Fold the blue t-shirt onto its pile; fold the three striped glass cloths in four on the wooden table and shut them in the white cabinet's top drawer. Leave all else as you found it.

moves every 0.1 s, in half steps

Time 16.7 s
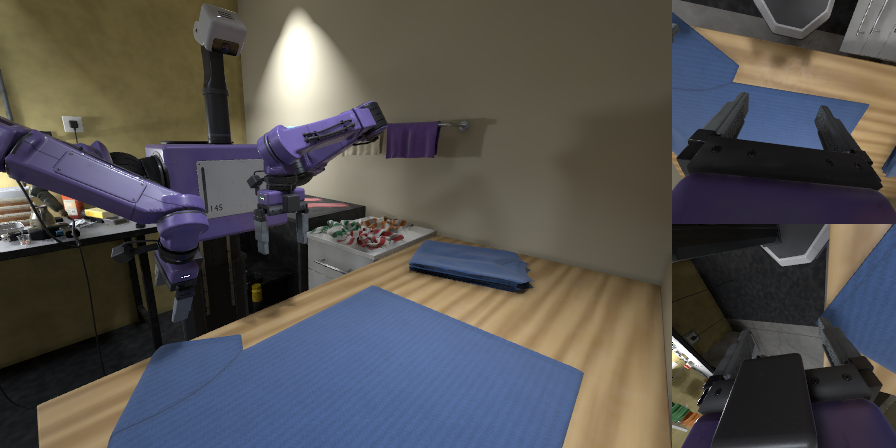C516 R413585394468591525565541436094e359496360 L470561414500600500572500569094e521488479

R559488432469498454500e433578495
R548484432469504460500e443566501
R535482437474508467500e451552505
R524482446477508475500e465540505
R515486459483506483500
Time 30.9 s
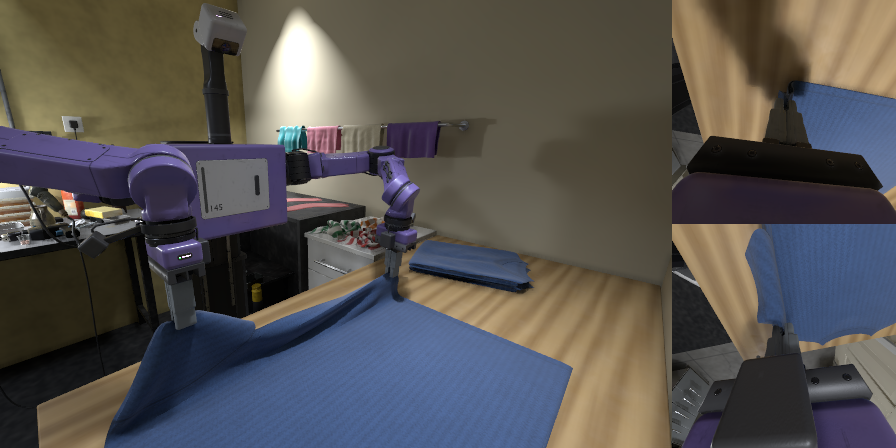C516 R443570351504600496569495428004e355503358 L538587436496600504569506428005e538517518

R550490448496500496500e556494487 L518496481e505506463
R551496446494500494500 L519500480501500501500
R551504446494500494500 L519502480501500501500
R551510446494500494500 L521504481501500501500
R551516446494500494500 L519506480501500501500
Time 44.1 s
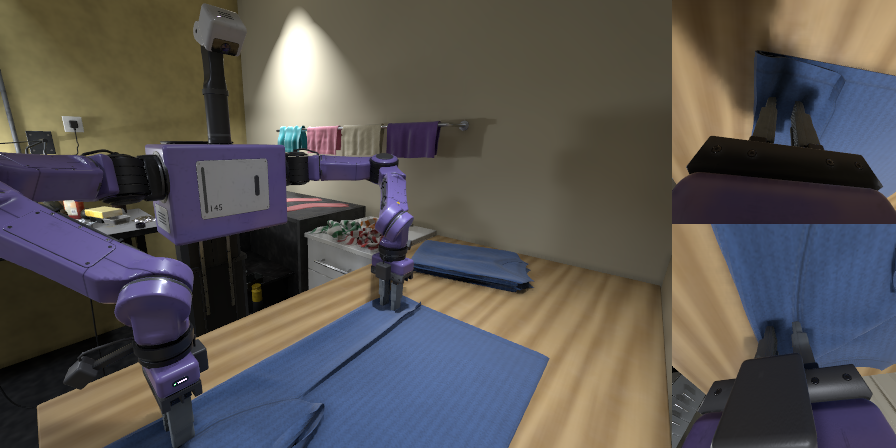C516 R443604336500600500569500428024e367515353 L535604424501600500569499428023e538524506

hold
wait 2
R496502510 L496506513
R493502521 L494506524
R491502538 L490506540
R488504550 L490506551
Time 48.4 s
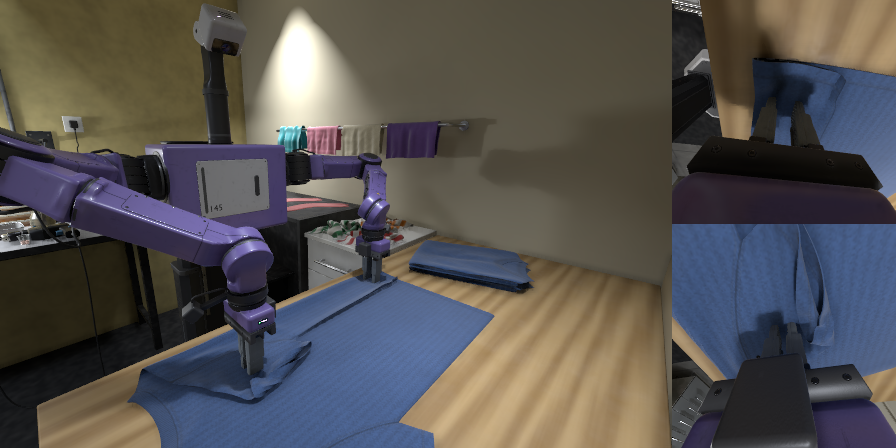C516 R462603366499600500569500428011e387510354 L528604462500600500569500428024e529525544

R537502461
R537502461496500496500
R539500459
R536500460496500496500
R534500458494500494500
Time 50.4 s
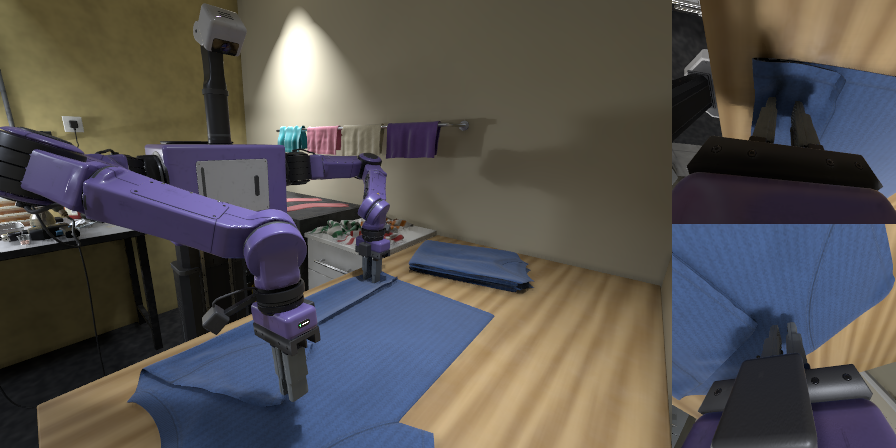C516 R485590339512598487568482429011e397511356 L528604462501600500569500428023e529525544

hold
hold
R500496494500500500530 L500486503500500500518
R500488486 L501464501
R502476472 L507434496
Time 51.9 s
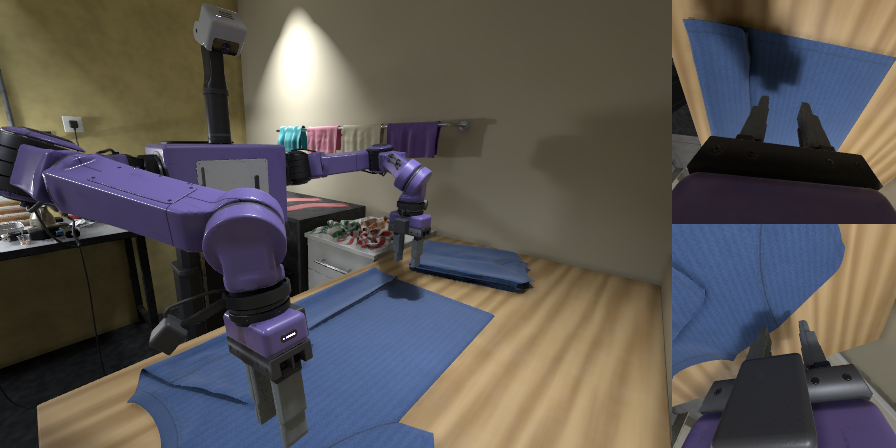C516 R484579316515598484568478430041e397511356 L548578433500600501569500428041e537515519

R489498468497500497500 L557496408e506506387
R489498473 L549498422
R491498480 L538500440
R496498490499500499500 L522500466
hold
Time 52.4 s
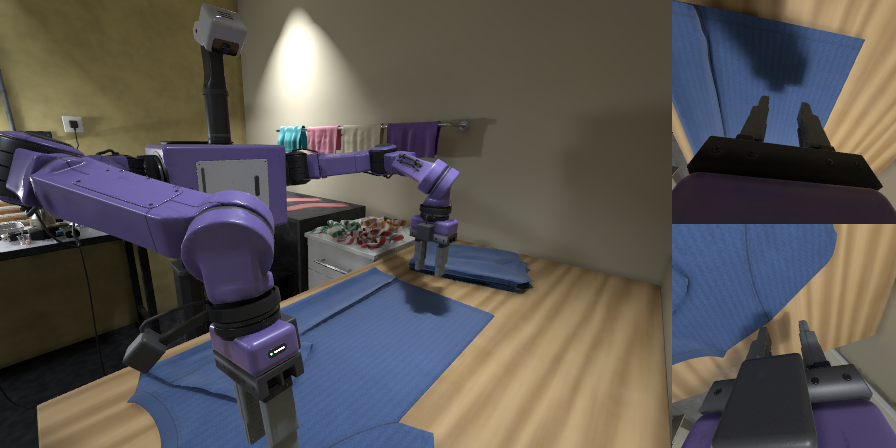C516 R483579310516597483567477430041e397512356 L557578418500600500569500428041e537515502

R497500503 L501502499
hold
hold
hold
B500500506
B501500517
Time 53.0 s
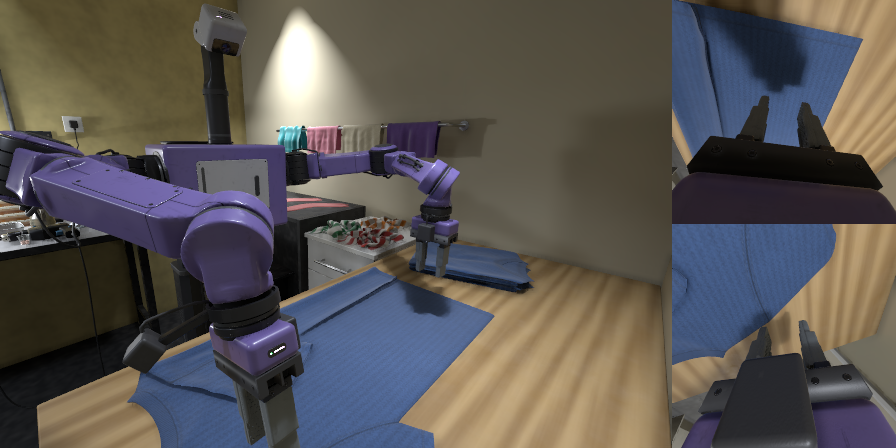C516 R484579310517597483567476430041e397512356 L557578419500600500569500428041e537516502

B501500531
R501500507 L501502507 B501500543
R503500506 B502500554
R503500506 B502500565
B501500574
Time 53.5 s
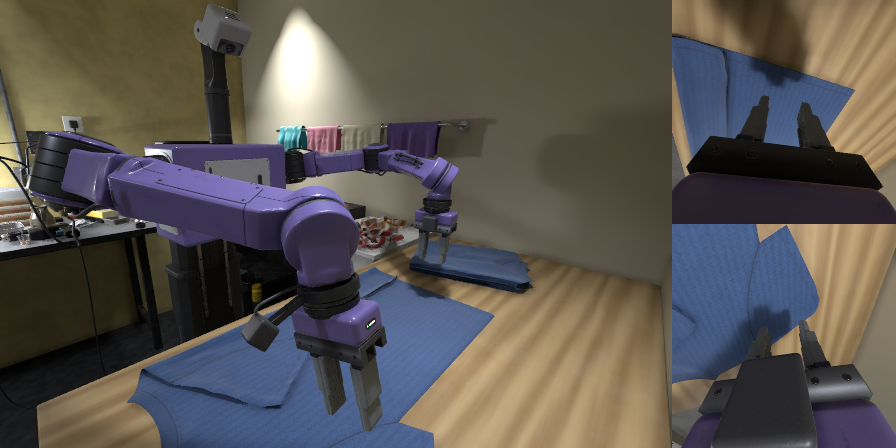C516 R509579322520597486577476441041e418512355 L565577440501600501579500439041e533516521

L507506515 B501500580
R508492522 L509506523498498501500 B503501583
B504501586
B504501585
R495502498 B504501583
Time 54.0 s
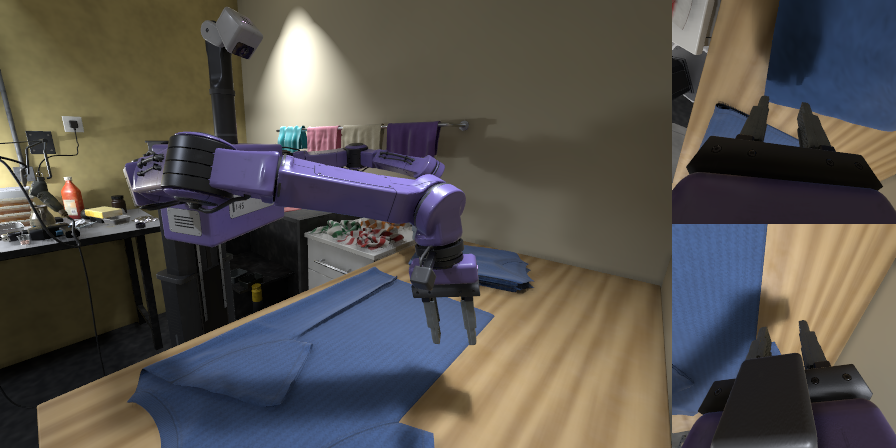C516 R551579358522597492591476466041e454512363 L571578488500600500594500465041e517516555

B503501578
B503501573
B502501565
B502501556
R494500499 L498502498 B502501544
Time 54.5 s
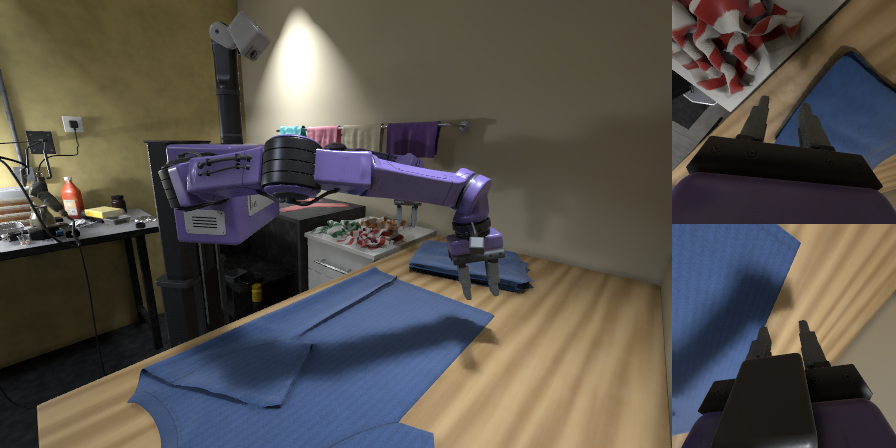C516 R577579395523597497596476488041e482512376 L565578525500600500599500489041e496516578

B501501531
L498500496500502500500 B501501518
R496500498 B502501507
L498500500 B513501501
R496500500 B528500498
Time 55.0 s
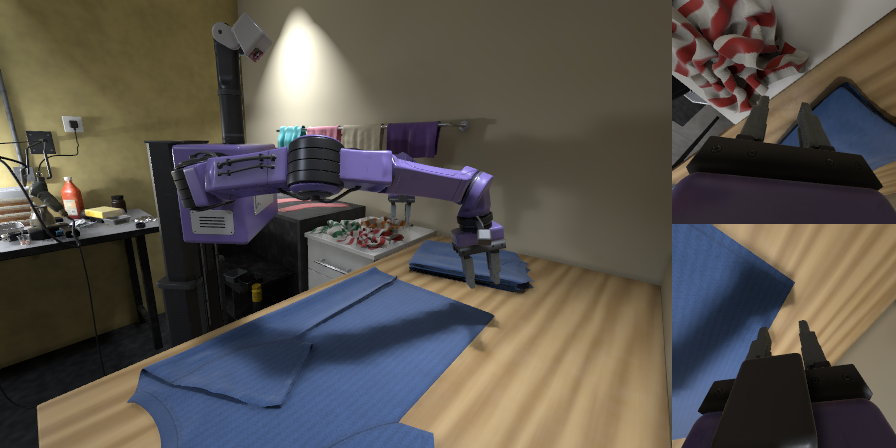C516 R583578405524597499597476495041e491512381 L563577534500600500600500494041e491516583

B543500496
B550500494
B550500497
B541500497
L490498505 B526500497
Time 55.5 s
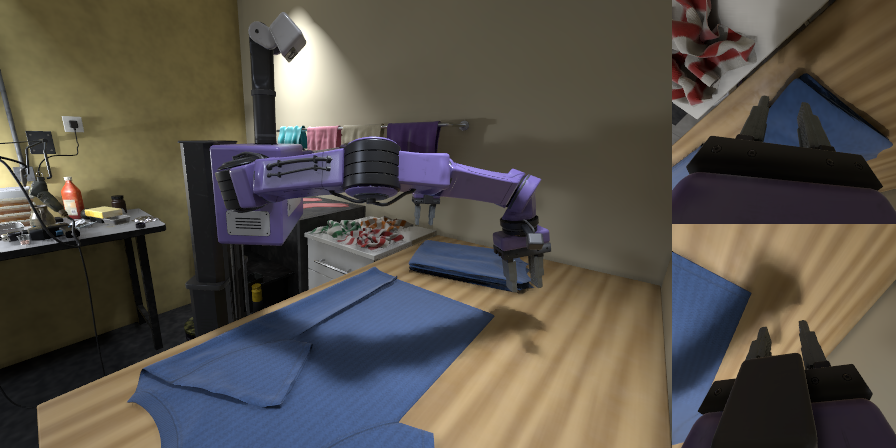C516 R605580403523597499597477494041e512512379 L585578532500600501600501494041e514516582

B511500496
B502500490
B500500480
R496502498 L498502498 B501500468
B502500455
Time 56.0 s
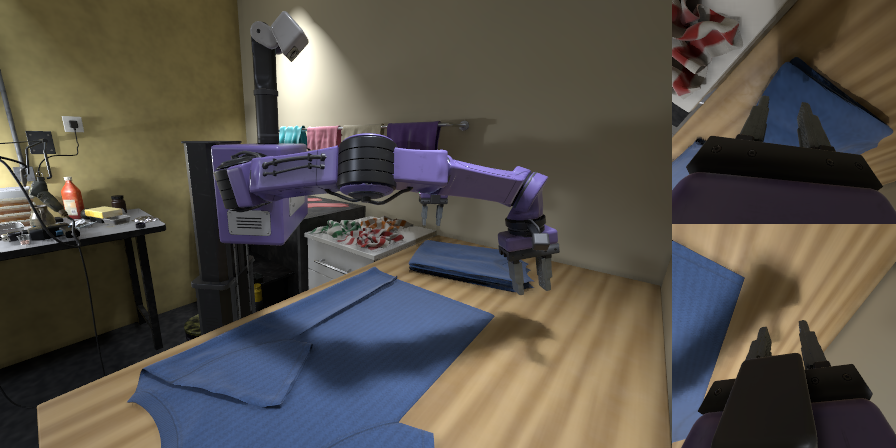C516 R604578396524597498597476490041e510512375 L590577526500600500599500490041e523516577

B502500443
R493498497 L498500498 B502500434
L492492491 B502500427
L491492482 B503500420
R492506486 B503499415
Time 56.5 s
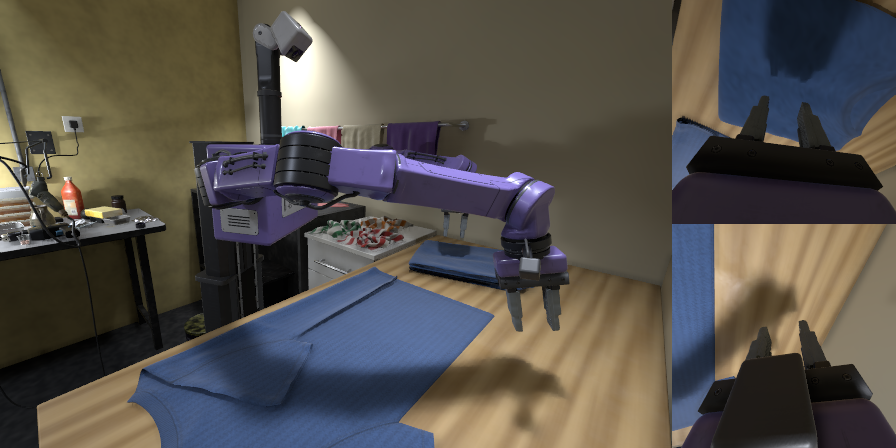C516 R585578363523597492592476470041e484512360 L600578493500600500595500469041e545515553

L497502499 B503499413
B503499414
B502500416
B502500421
B503500428
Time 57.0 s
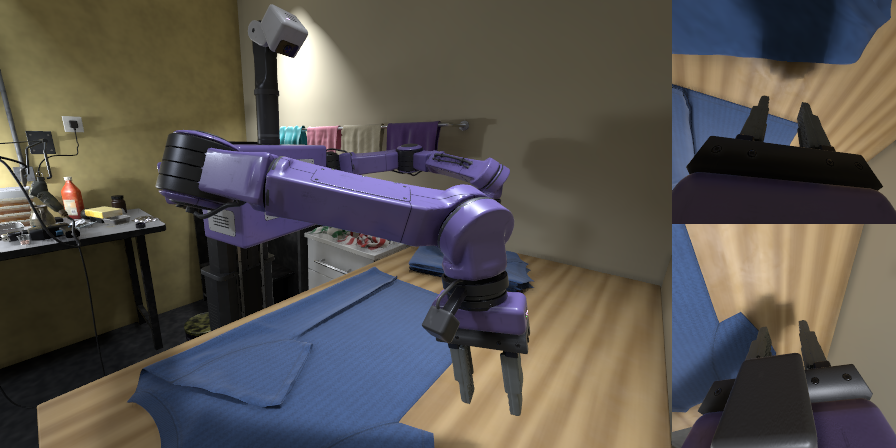C516 R543579321519597486578476443041e450512351 L597578440500600500581500441041e564515519

B503500437
B503500448
R501498507 L501502507 B502500459
R500498506 B502500471
L500500506 B501500483
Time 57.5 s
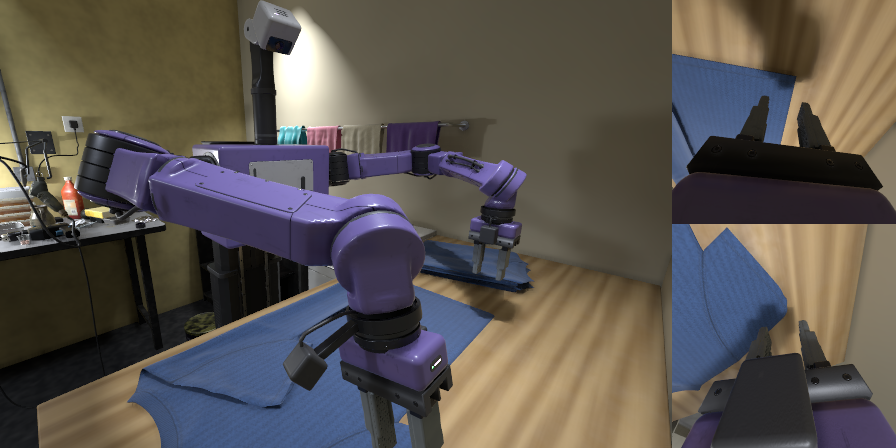C516 R517579306517597483568476431041e429512351 L590578414500600500570500428041e570515497

R502500504 L502502507
L502502507
R502500507
hold
hold
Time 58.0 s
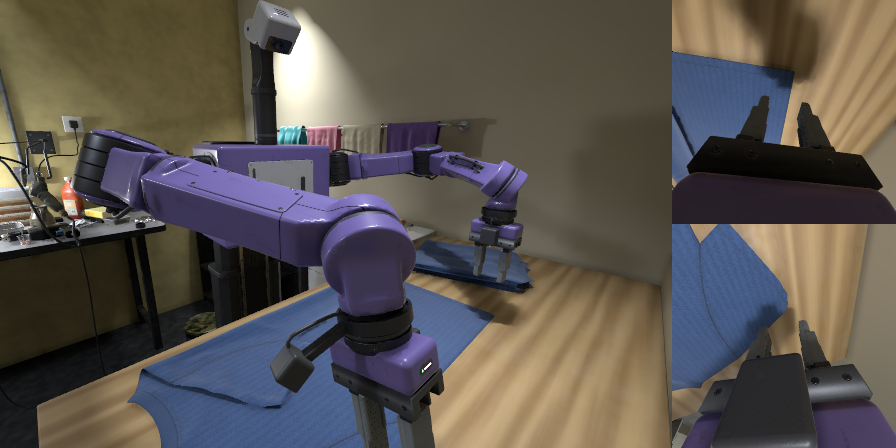C516 R515579305516597483567476429041e429512351 L590578412500600500568500427041e571515495

hold
R495510506503500503500 L497512506
R495520509506500505500 L497524509
R492536512512498511500 L498542514
R490548510515498514500 L496554516500498500500
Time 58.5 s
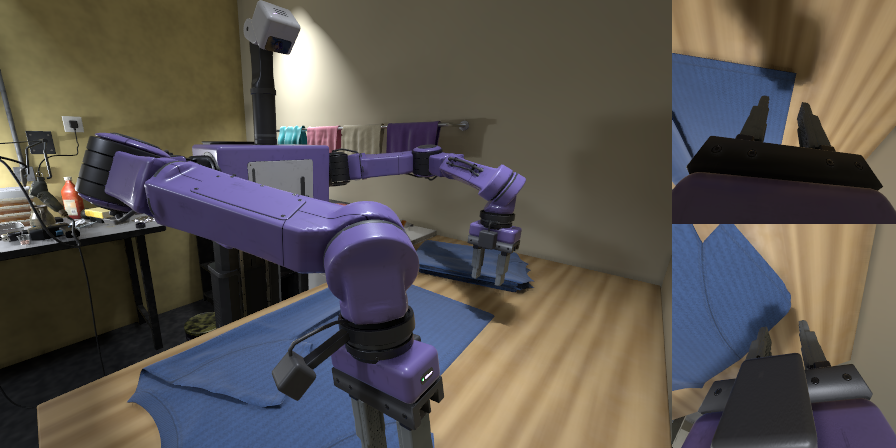C516 R514581305514598486567480429041e431513351 L589581413500600500568500427041e571516496

R488558510518498516500 L496562516
R489560509518498519500 L496566513
R490562510516498518500 L496566510e501534487
R493564510513498515500 L496568507e501538484
R493566507509500508500 L499566504
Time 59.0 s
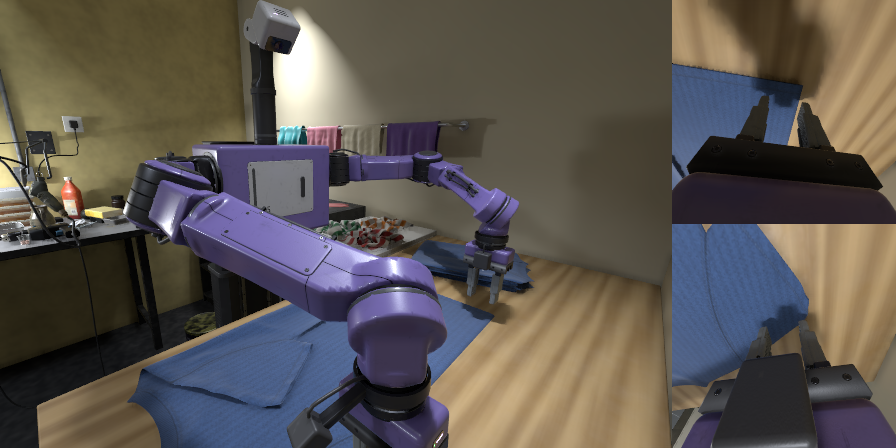C516 R513593306503600498570496428041e442522355 L589593415500600501569500428041e571522497

R493564507 L497562503
R492554506 L499552501499498499500
R492542506 L497540503
R495524506 L497524503
hold
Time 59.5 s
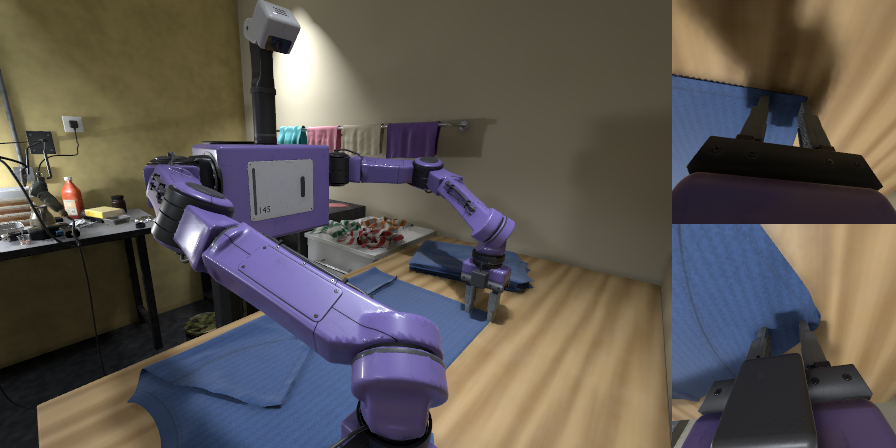C516 R513605307500600501570501428042e447529358 L589604415500600500570500428042e571526496

hold
hold
R493504507500500500497 L499506501501500501497
hold
R493504507500500500497 L499506501500500500497
